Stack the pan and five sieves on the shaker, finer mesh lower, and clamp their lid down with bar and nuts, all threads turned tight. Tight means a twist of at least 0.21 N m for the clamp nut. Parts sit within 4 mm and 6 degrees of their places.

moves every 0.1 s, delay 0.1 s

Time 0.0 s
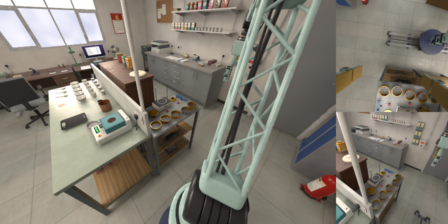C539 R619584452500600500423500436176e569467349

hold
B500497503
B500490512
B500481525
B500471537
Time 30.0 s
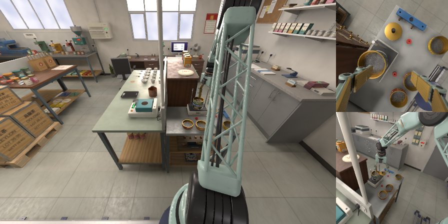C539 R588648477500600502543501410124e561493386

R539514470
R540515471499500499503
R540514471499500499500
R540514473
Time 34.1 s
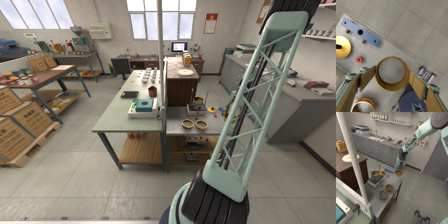C539 R640664441501600501542500409106e594493371

R471464519
R465471522
R461478524
R459485525
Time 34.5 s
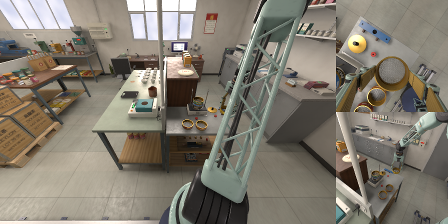C539 R629651448501600500542500409106e585488370

R458491527
R457496527
R458499528
R459499530
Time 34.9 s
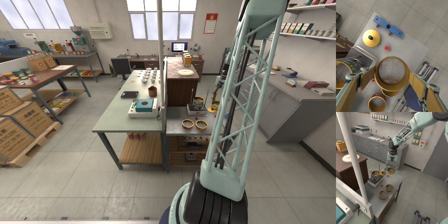C539 R610646459501600499542499409106e574487375

R460499532
R462499534
R466499537
R469499540
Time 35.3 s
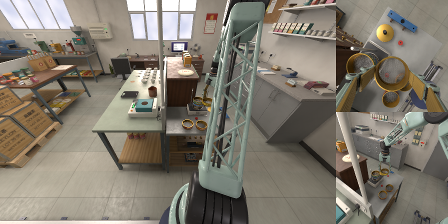C539 R592646473501600499542499409106e564491383

R475500542
R482500542
R491500534
R496501524
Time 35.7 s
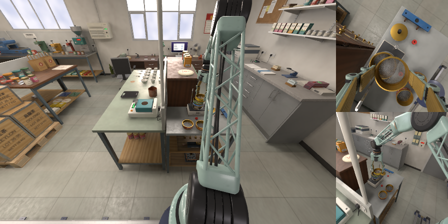C539 R580645493501600498542498409106e558503395

R499500511
hold
hold
R501499500
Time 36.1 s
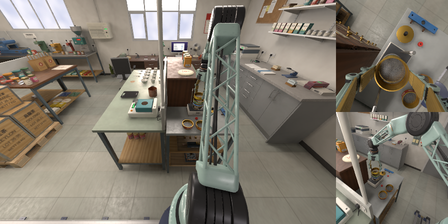C539 R580645498500600500542500409106e558504396

hold
R500504500
R500510500
R500513500
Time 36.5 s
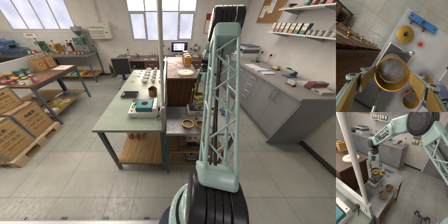C539 R580646498500600500542500409106e558505397

R500510500
R500507500
R500507500
R500506500
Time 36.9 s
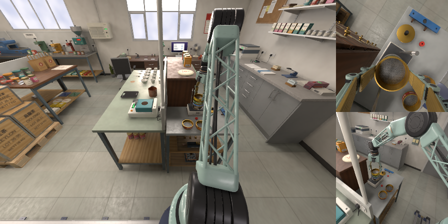C539 R580651498500600500542500409106e558507398

hold
hold
R500501500500500500518
hold
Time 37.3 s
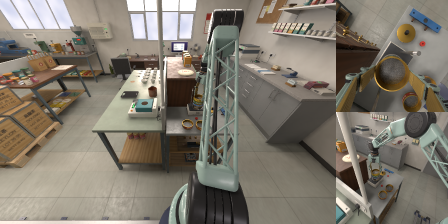C539 R580652498500600500542500409106e558507399

hold
hold
R500494500
R500484499
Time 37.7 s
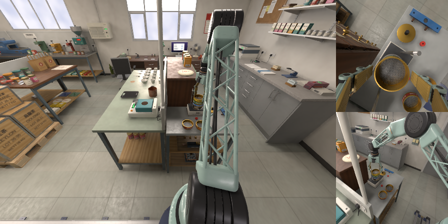C539 R580652498500600500542500409124e558507398

R500474493
R500468485
R500472475
R500481466
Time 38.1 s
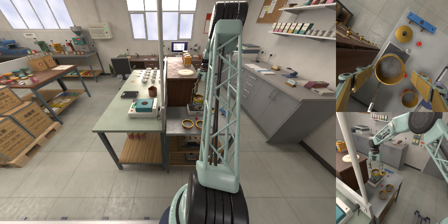C539 R580641493500600501542501409124e557497390

R500492458499500500503
R500502453
R500510451498500501504
R501516451498500501500
